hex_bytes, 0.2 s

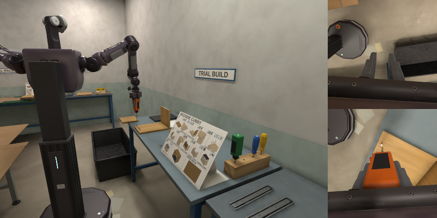R -248 332 1462, 0 100 0, 57 0 82, 42. L -1065 192 1481, 0 100 0, -18 0 98, 22. Base. Camera 556, 0 24 97, 100 0 0

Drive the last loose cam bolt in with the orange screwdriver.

8337DD86681081E801B5F800800800800800800CBF800800800
